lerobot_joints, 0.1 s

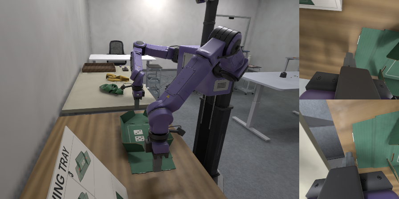R joints 101 35 62 111 67 83 62, 435 -117 38, 0 -5 -100, 21 98 -5, 0. L joints 126 26 1 83 -14 -49 0, 548 411 38, 1 5 -100, -21 -98 -5, 0. Torso joints 706. Base. Camera 789 846 495, -39 -85 -36, -91 40 4
{"right_j1.pos": 101.2, "right_j2.pos": 35.5, "right_j3.pos": 62.1, "right_j4.pos": 111.2, "right_j5.pos": 66.7, "right_j6.pos": 82.7, "right_j7.pos": 62.1, "right_grip.pos": 0, "left_j1.pos": 126.1, "left_j2.pos": 25.8, "left_j3.pos": 0.6, "left_j4.pos": 82.5, "left_j5.pos": -14.2, "left_j6.pos": -49.4, "left_j7.pos": -0.2, "left_grip.pos": 0, "t1.pos": 706.4, "forward.pos": 0.0, "left.pos": 0.0, "turn_left.pos": 0.0}

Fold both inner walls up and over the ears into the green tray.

{"right_j1.pos": 100.9, "right_j2.pos": 35.2, "right_j3.pos": 62.0, "right_j4.pos": 111.0, "right_j5.pos": 66.6, "right_j6.pos": 82.4, "right_j7.pos": 62.3, "right_grip.pos": 0, "left_j1.pos": 125.8, "left_j2.pos": 25.7, "left_j3.pos": 0.7, "left_j4.pos": 82.4, "left_j5.pos": -14.3, "left_j6.pos": -49.1, "left_j7.pos": -0.2, "left_grip.pos": 0, "t1.pos": 706.3, "forward.pos": 0.1, "left.pos": 0.0, "turn_left.pos": 0.0}
